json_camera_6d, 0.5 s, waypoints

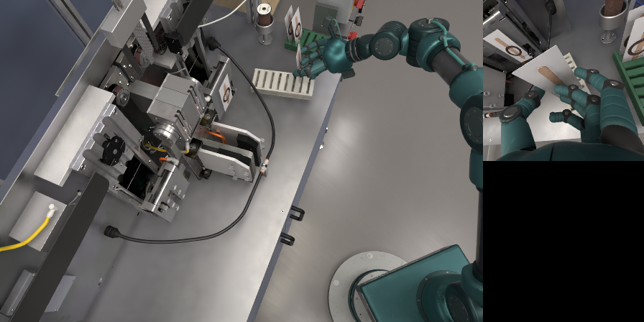R 187 -280 1040, -69 5 72, 53 -65 55, 21, tips 0 -42 144, 35 25 147, 12 -7 135, -12 1 142, -35 -17 119. Camera 1035, -10 -34 -94
{"arm": {"position": [0.187, -0.280, 1.040], "rotation": [-0.494, -0.759, -0.424, 0.527, -0.649, 0.548], "gripper": 0.021, "thumb": [0.000, -0.042, 0.144], "index": [0.035, 0.025, 0.147], "middle": [0.012, -0.007, 0.135], "ring": [-0.012, 0.001, 0.142], "little": [-0.035, -0.017, 0.119]}}

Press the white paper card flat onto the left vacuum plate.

{"arm": {"position": [0.140, -0.129, 0.930], "rotation": [-0.462, -0.793, -0.398, 0.600, -0.610, 0.518], "gripper": 0.020, "thumb": [0.000, -0.042, 0.144], "index": [0.035, 0.024, 0.147], "middle": [0.012, -0.007, 0.135], "ring": [-0.012, 0.001, 0.142], "little": [-0.035, -0.017, 0.120]}}
